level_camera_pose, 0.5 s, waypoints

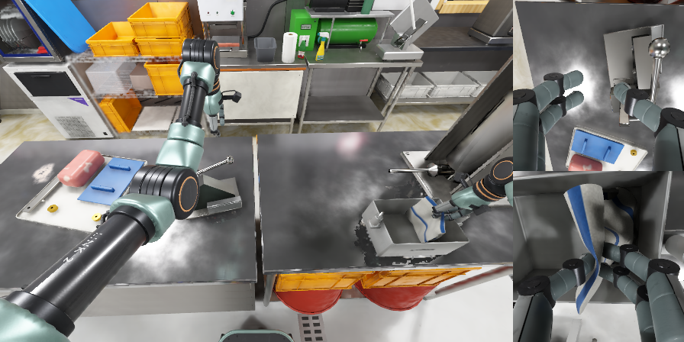R 589 611 340, -8 99 10, 100 8 3, 1, tips 0 -11 145, 12 10 145, -12 4 146. L -125 430 558, 0 99 17, 2 17 -99, 30, tips 0 24 145, 12 -23 147, -12 -23 147. Base. Head 0 49. Camera 753, 0 76 65, 100 0 0
R647653335492599510600508503001t500500500i500500500m500500500 L469607390500599517502517401030t500500500i500500500m500500500 B500500500 E500500

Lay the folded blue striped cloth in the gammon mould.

R626670335474596510597526503000t500510496i500495498m500492496
